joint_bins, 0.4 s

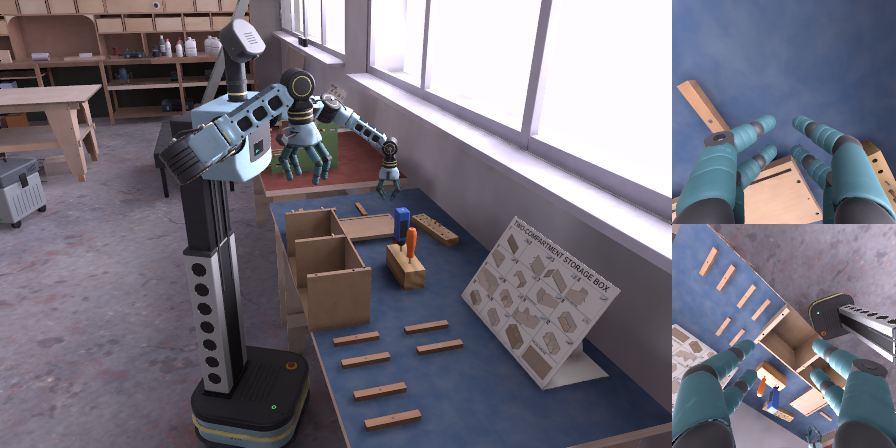R joints 127 81 -94 111 -72 115 54, 371 -369 1322, 6 3 -100, -94 34 -4, 60, tips 19 -38 131, 19 38 131, -19 38 131, -19 -39 131. L joints 80 58 -116 58 -74 58 -3, 494 496 929, 1 -1 -100, 100 1 1, 16, tips 19 16 131, 19 -16 131, -19 -16 131, -19 16 131. Torso joints 859. Base. Camera 680 -1478 1735, -19 88 -43, 98 20 -1

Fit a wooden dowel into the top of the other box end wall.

129 129 129 131 129 129 130 136 128 128 128 128 128 128 128 128 128 128 128 128 128 130 128 130 128 127 128 38 128 128 128 128 128 128 128 128 128 128 128 128 128 196 87 109
